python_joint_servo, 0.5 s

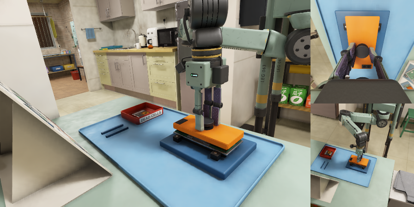R joints 73 99 -79 114 103 -97 -43, 649 -114 84, 0 -1 -100, 100 -8 0, 36. Torso joints 598. Base. Camera 1028 107 290, -65 -68 -34, -70 71 -9
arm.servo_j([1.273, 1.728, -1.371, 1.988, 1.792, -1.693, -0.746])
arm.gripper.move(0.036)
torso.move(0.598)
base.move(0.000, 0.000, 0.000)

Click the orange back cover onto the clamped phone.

arm.servo_j([1.267, 1.715, -1.393, 1.996, 1.768, -1.685, -0.739])
arm.gripper.move(0.027)
